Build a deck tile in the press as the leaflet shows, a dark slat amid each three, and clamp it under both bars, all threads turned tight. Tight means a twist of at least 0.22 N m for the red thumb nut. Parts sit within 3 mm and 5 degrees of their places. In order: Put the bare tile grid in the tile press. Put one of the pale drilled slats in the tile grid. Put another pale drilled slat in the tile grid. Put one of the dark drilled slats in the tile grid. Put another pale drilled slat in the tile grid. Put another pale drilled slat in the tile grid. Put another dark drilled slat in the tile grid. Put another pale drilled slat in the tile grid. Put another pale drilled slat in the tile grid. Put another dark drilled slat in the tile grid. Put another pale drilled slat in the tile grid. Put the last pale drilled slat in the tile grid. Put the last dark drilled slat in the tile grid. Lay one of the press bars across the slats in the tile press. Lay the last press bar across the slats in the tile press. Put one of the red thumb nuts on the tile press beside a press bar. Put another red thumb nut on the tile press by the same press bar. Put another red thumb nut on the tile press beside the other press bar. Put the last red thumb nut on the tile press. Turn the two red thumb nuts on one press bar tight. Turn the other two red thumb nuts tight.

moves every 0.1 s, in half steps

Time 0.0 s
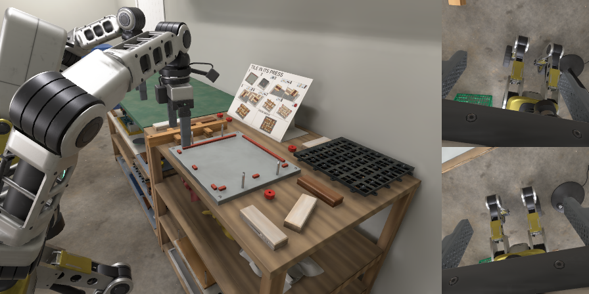C527 R476565394500600500539500408110e450527330 L437558457500600500539500408110e372529475

hold
R500496500 L500496500
R500486500e500486500 L500486500e500486500
R500474500e500472500 L500474500e500472500
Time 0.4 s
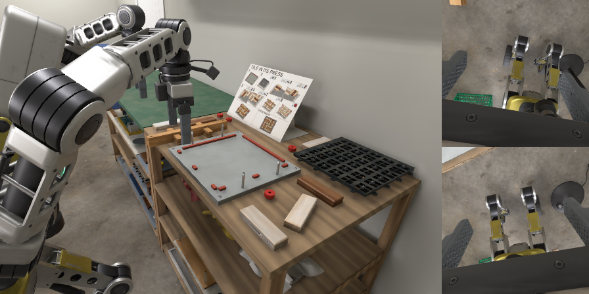C527 R476562395500600500539500408110e450526330 L437556457500600500539500408110e372528475

R500462500e500462500 L500462500e500462500
R500454500e501460502 L500454500e501458497
R500450500e499458503 L500450500e501456497
R500456500e498458501 L500454500e501458497
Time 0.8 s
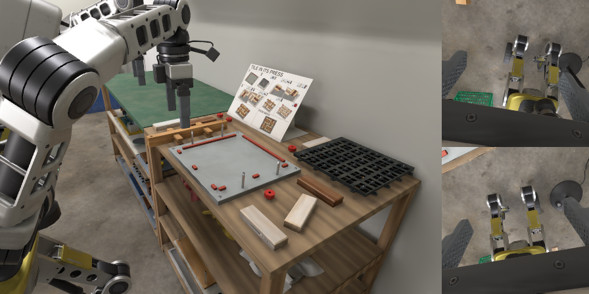C527 R476552394500600500539500408110e449517330 L437545457500600500539500408110e372519474

R500460500e500460500 L500460500e500460500
R500460500e500460500 L500462500e500460500
R500458500e500460500 L500460500e500460500
R500458500e500460500 L500460500e500460500
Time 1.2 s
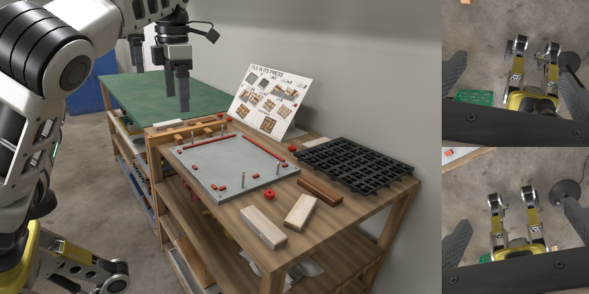C527 R476543394500600500539500408110e449508330 L437536457500600500539500408110e372511474

R500460500e500460500 L500460500e500460500
R500462500e500460500 L500460500e500460500
R500464500e500460500 L500462500e501460502
R500460500e500460500 L500460500e500460500
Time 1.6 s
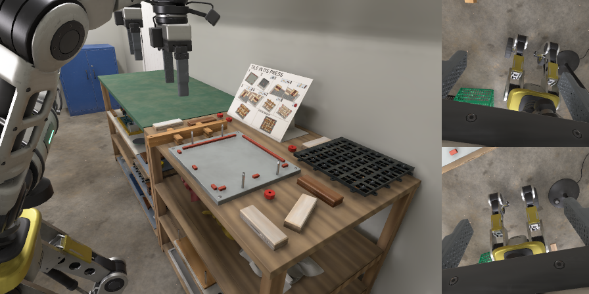C527 R476535394500600500539500408110e449500330 L437528457500600500539500408110e373502474

R500460500e500460500 L500462500e500460500
R500462500e502460499 L500462500e500460500
R500468500e501460497 L500468500e499462504
R500480500e503466495 L500480500e497470505
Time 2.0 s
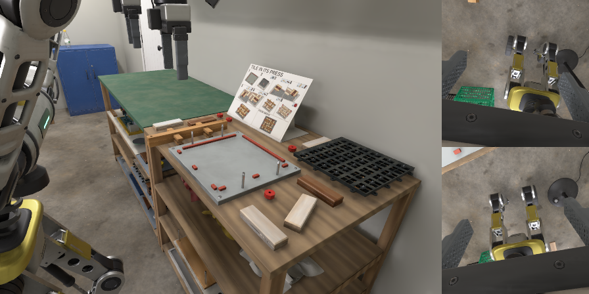C527 R476527394500600500539500408110e449491330 L437520457500600500539500408110e372493475

R500492500 L500492500
hold
hold
hold
hold
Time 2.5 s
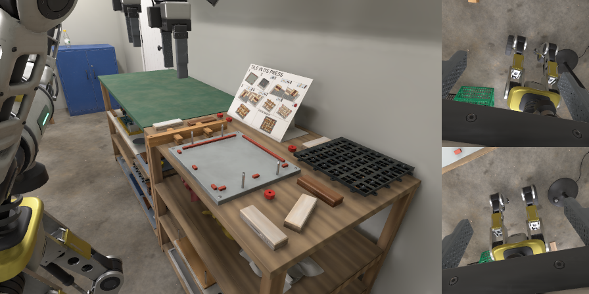C527 R476527394500600500539500408110e450489329 L437520457500600500539500408110e372491475

B502500496
B506500487
B512500474
B519499460
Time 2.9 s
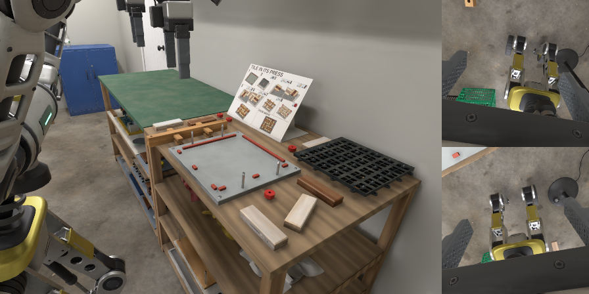C527 R478526393500600500536500407110e450489328 L440520456500600500537500407110e378491476

L504500499 B524499449
R503500497 B529499440
R501500497 L502500499 B532498433
L502500499 B534497427
